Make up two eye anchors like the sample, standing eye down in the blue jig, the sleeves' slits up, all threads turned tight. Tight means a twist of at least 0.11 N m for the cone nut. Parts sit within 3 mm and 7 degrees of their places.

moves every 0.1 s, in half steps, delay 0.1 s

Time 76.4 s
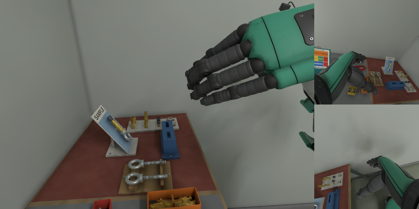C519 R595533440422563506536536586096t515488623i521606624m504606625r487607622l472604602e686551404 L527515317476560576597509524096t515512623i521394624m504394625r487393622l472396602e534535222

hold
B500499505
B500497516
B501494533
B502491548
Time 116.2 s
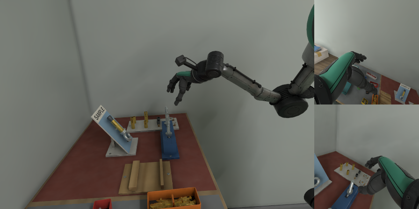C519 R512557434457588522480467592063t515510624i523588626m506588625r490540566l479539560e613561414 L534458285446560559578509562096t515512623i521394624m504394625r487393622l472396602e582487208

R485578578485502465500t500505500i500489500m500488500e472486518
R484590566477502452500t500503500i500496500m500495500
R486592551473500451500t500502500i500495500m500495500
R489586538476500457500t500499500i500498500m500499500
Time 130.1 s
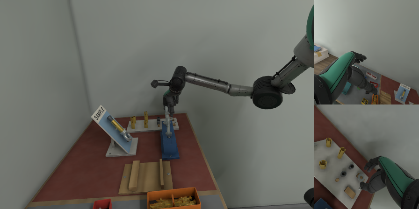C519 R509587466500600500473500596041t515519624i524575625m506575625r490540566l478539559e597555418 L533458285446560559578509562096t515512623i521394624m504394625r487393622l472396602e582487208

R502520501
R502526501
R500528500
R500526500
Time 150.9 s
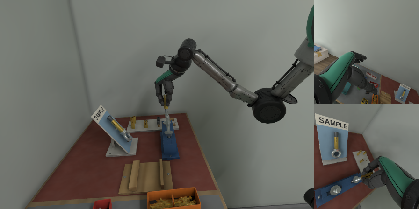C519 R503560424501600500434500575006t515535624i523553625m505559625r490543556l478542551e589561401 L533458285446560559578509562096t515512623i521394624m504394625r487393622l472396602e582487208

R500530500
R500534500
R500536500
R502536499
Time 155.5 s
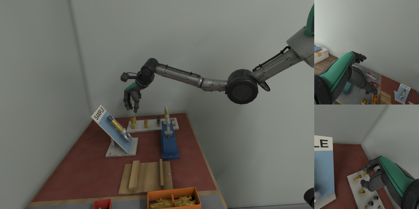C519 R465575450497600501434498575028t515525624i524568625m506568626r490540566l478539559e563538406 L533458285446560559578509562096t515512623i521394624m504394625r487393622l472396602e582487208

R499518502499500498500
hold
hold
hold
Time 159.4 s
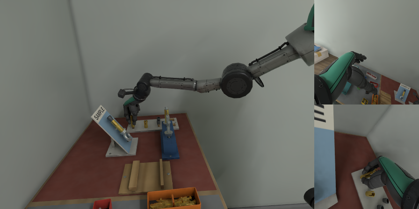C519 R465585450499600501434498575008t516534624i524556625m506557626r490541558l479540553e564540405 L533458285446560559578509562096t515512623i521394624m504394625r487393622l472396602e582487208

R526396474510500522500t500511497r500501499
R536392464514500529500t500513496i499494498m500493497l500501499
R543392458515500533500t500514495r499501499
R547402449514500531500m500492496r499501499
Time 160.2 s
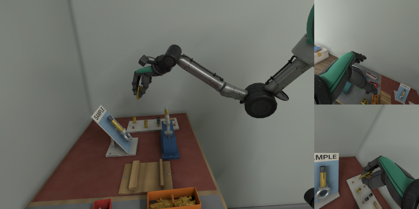C519 R481550433466593515440467573007t516534624i524555625m506557626r490542556l478542551e586559403 L533458285446560559578509562096t515512623i521394624m504394625r487393622l472396602e582487208

R569502416492498486500
R561508426491500480500
R551514435489500472500
R544516445487500466500
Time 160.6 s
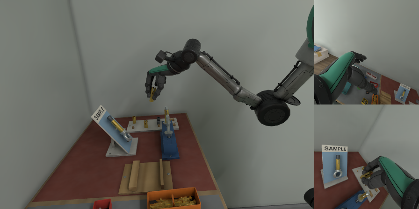C519 R495551417475596510437476574007t516534624i524555626m506557625r490542556l478542551e589563398 L533458285446560559578509562096t515512623i521394624m504394625r487393622l472396602e582487208

R536516449487500466500
R531514459488500470500
R523510469492500477500
R514506482496500486500
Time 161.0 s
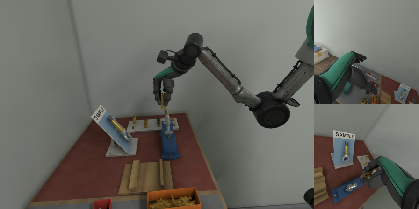C519 R503554407496600502435496576007t516534624i524555626m506557625r490542556l478542551e585562394 L533458285446560559578509562096t515512623i521394624m504394625r487393622l472396602e582487208

R506502492498500494500
hold
hold
hold
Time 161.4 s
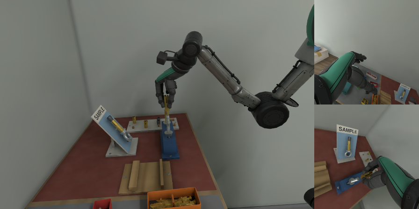C519 R504555405500600501434499576007t516534624i524555626m506557625r490542556l478542551e585562394 L533458285446560559578509562096t515512623i521394624m504394625r487393622l472396602e582487208

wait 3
R500500500
R499502498
R500504494
R500504492501500502500
R499504490
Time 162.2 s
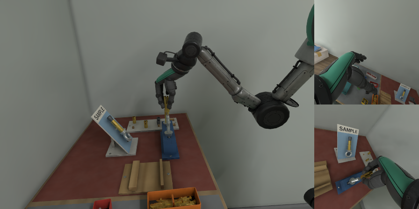C519 R504555404500600501434499576007t516534624i524555626m506557625r490542556l478542551e585562394 L533458285446560559578509562096t515512623i521394624m504394625r487393622l472396602e582487208

R502504491502500501500
R502506491502500501500
R500506492
R498506494t499514495r500501500
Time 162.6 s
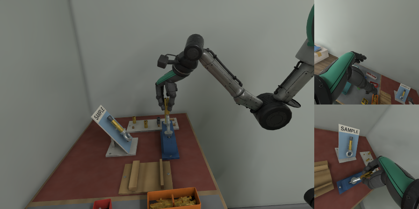C519 R504557403499600502435497576007t516534624i524555626m506557625r490542556l478542551e587563393 L533458285446560559578509562096t515512623i521394624m504394625r487393622l472396602e582487208

R499506498
R502506499
R502504499
R500504500
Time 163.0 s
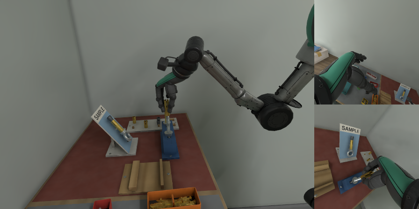C519 R504558402499600502434497576007t515534624i524555625m506557625r490543556l478542551e587563393 L533458285446560559578509562096t515512623i521394624m504394625r487393622l472396602e582487208

R500504500
R500506500
R500504500
hold
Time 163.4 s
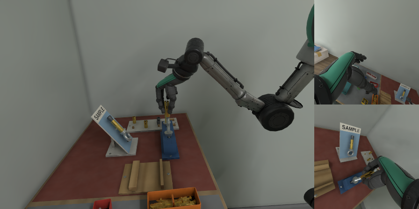C519 R504559402499600502435497576007t515534624i524555625m506557625r490543556l478542551e588563392 L533458285446560559578509562096t515512623i521394624m504394625r487393622l472396602e582487208

R500500500
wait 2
R500504500
R500512500
R502522499
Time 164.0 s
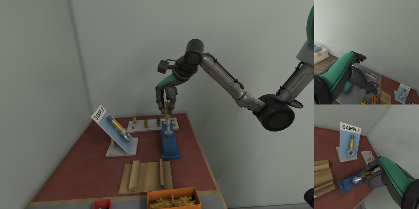C519 R504560402499600502434497575007t515534624i524555625m506557625r490543556l478542551e589564392 L533458285446560559578509562096t515512623i521394624m504394625r487393622l472396602e582487208

R502530501
R501534502501500502500
R500536500e524506504
R502536499
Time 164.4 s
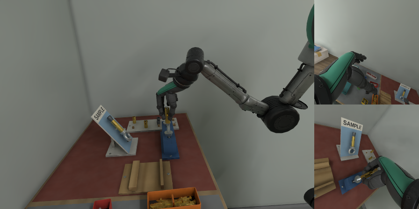C519 R504567402498600503434497575007t515534624i524555625m506557625r490543556l478542551e593565392 L533458285446560559578509562096t515512623i521394624m504394625r487393622l472396602e582487208

R502534499
R500528500
R500522500
R500514500
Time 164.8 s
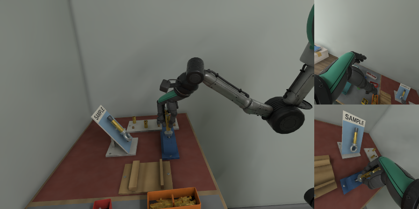C519 R504573402498600503434497575007t515534624i524555625m506557625r490543556l478542551e596566392 L533458285446560559578509562096t515512623i521394624m504394625r487393622l472396602e583487208

hold
R500502500
hold
hold
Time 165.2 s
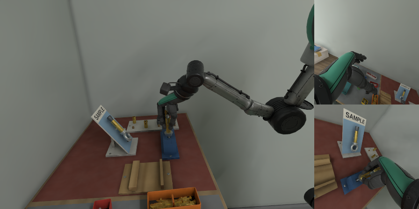C519 R504574402498600503434497575007t515534624i524555625m506557625r490543556l478542551e597567392 L533458285446560559578509562096t515512623i521394624m504394625r487393622l472396602e583487208

hold
Rt500507498i499497499m500496498
Rt500501500i500499500m500499500
Rt500499500i500501500m500501500
Rt500499500i500502500m500502500
Rt500498500i500502500m500502500
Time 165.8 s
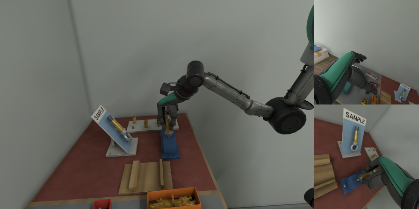C519 R504574402498600503434497575010t515532624i524556626m506558626r490543556l478542551e597567392 L533458285446560559578509562096t515512623i521394624m504394625r487393622l472396602e583487208

Rt500498500i500503500m500503500
Rt500494500i500509500m500507500r500498503l500499503
Rt500495500r500499503
Rt500498500r500498506l501498506
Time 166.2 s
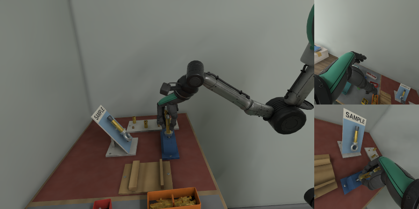C519 R504574402498600503434497575020t515528624i524563626m506564626r490542558l478541552e597566392 L533458285446560559578509562096t515512623i521394624m504394625r487393622l472396602e583487208

Rr500500504l501499504
Rr500500502l500500503
Rm500500499r500500502l500500502
Rr500500502
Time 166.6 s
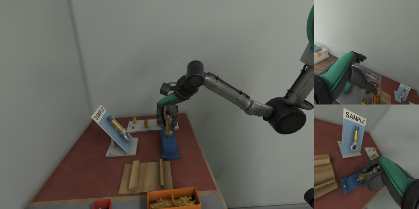C519 R504574402498600503434497575024t515527624i524566626m506566625r490541564l478540558e597566392 L533458285446560559578509562096t515512623i521394624m504394625r487393622l472396602e583487208

Rr500500502
Rr500500502l501500501
hold
Rr500499501
R500494500r500499501l500499501
R500484500
R500468500
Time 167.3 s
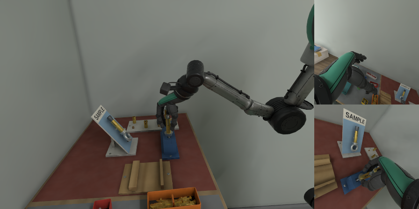C519 R504573402498600503434497575024t515527624i524566626m506566625r490540566l479539560e596566392 L533458285446560559578509562096t515512623i521394624m504394625r487393622l472396602e583487208

R500450500
R500438500
R500434500
R500442500
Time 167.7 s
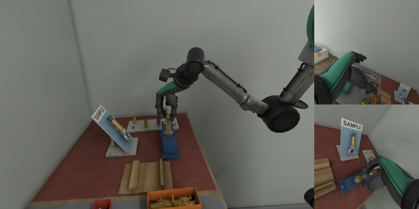C519 R504562402498600503434496575024t515527624i524566626m506566625r490540566l478539560e590564393 L533458285446560559578509562096t515512623i521394624m504394625r487393622l472396602e583487208

R500458500
R500476500
R500490500
hold
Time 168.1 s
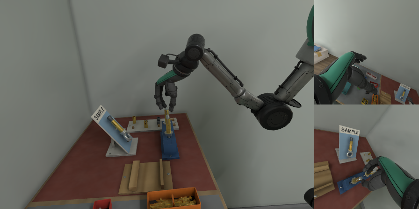C519 R504556402498600503434497575024t515527624i524566626m506566625r490540566l478539560e586562393 L533458285446560559578509562096t515512623i521394624m504394625r487393622l472396602e583487208

hold
Rt500499500i499502500
Rt500491502i498512502m500493496
Rt500477502i497526502m499481478
Rt500467499i494532498m500480463
Rt501471497i495526496m500489461
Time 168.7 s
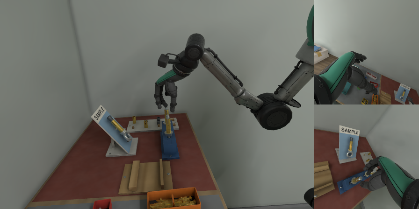C519 R504556402498600503434497575042t515511627i522586628m505551610r490540566l478539560e586562393 L533458285446560559578509562096t515512623i521394624m504394625r487393622l472396602e583487208

Ri495514496m501496473
Rm501499488
Rm500499495
hold
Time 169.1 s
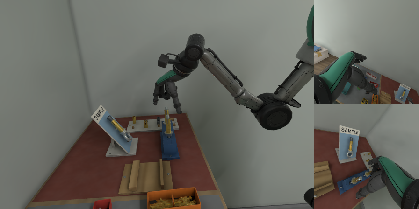C519 R504556402498600503434497575071t515488623i516606624m506544575r490540566l478539560e586562393 L533458285446560559578509562096t515512623i521394624m504394625r487393622l472396602e583487208

Rm500500499
hold
R501498502t500505501i500498500
R499496511502500506500t499511501i499493502
R498492523505498513500t499515501i499488502
R497490550511498526500t500513500i500485501
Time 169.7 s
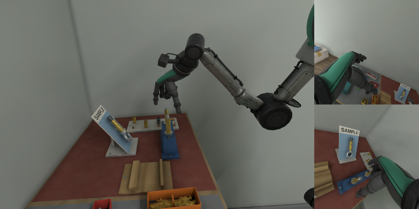C519 R504555404495600503435494575061t515496624i515601625m506544574r490540566l478539560e588563394 L533458285446560559578509562096t515512623i521394624m504394625r487393622l472396602e583487208

R494488578514498538500t500511500i500488500e566514539
R489494602515496535500t500512500i500491500
R486498613513496526500t500514500i500489500
R483506616509496512500t500512500i500489500
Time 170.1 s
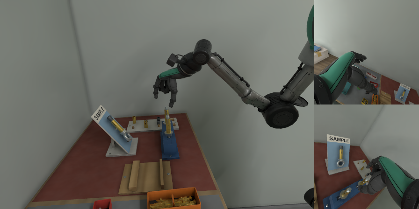C519 R501553420474596512436474572037t515512625i515585626m506544574r490540566l478539560e599564402 L534458285446560559578509562096t515512623i521394624m504394625r487393622l472396602e583487208

R480516613506496500500t500510500i500489500
R481536600499498488500t500504500i500492500
R482558588493498479500t500502499i500494499m500500499r500500499l500500499
R484578574487498474500t500499500i500498500m500499500r501500500l501500500
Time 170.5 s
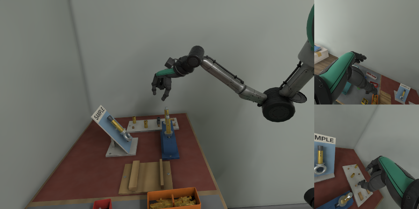C519 R497559442476596513434474570020t515523625i515572626m506544574r490540566l478539560e598561409 L533458285446560559578509562096t515512623i521394624m504394625r487393622l472396602e583487208

R484588566484498471500t500499500i500499500m500500501r500500501
R487588555485498473500t501505499i501494499m500500499r500500499l500500499
R488582542488498476500t500503500i500497500m500501500r499500500l500501500
R494562526492500486500t500503499i500496499
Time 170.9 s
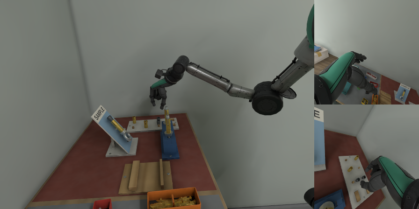C519 R495576454495600502430494571015t515525624i516568625m506543574r490540566l479539559e591556413 L533458285446560559578509562096t515512623i521394624m504394625r487393622l472396602e583487208

R497540511496500493500t500499501i499501501m500500501r500500501l500500501
R501520502t500501500i500498500
Rt501507499i501493499m500500498r500500498l500500498
Rt500501500i500501500m499500500r500500499l501500500
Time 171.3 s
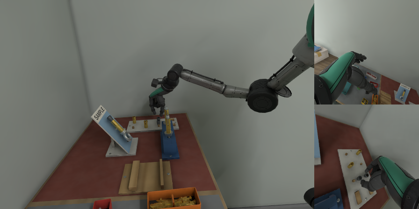C519 R494583457500600500429500571014t515526624i515567625m506544574r490540566l478539560e590556413 L533458285446560559578509562096t515512623i521394624m504394625r487393622l472396602e582487208

Rt499498500i499503500m500500501r500500501
Rt499496501m500500501r500500501l500500501
R500500500
hold
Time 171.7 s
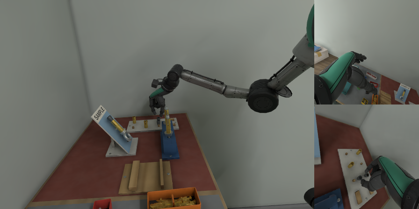C519 R494583457500600500429500571015t515525625i515568625m506544574r490540566l478539560e590556413 L533458285446560559578509562096t515512623i521394624m504394625r487393622l472396602e582487208

R500500500
hold
R500504500
R500510500
R500522500502500499500
R499532498
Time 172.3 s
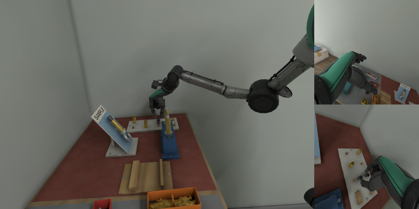C519 R494585457500600500429500571015t515525625i515568625m506544574r490540566l478539560e591556412 L533458285446560559578509562096t515512623i521394624m504394625r487393622l472396602e582487208

R499536498
R500534500
R501526502
R500516500
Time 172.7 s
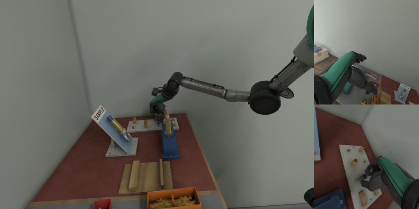C519 R494592457500600501429500571015t515525625i515568625m506544574r490540566l478539560e591557411 L533458285446560559578509562096t515512623i521394624m504394625r487393622l472396602e582487208

R500506500
hold
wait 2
Rt500506500i500496500
hold
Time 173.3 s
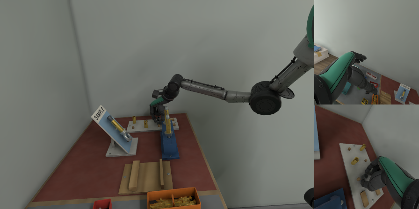C519 R494593457500600501429499571015t515526625i515567625m506544574r490540566l478539560e591557411 L533458285446560559578509562096t515512623i521394624m504394625r487393622l472396602e582487208

Rt500506500i500496500
Rt500505500i500496500
Rt500505500i500496500
Rt500501500i500495500
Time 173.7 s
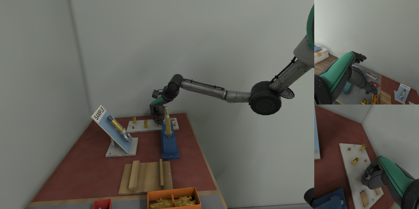C519 R494593457500600501429499571005t515533625i515563626m506544574r490540566l478539560e591557411 L533458285446560559578509562096t515512623i521394624m504394625r487393622l472396602e582487208

Rt501504499i501497499
Rt501508497i501493497m500500498r500500498l501500498
Rt501513495i502490496m500500497r500500497
Rt501512496m500500497r500500497l501500497
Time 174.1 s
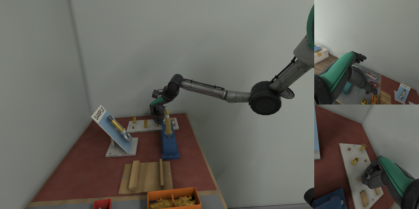C519 R494593457500600501429499571004t515534624i516562625m506544573r490540564l479539558e591557411 L533458285446560559578509562096t515512623i521394624m504394625r487393622l472396602e582487208

Rm500500497r500500497
Rt501510497i501489497m500500497r500500497l501500497
Rm500500497r500500497
hold
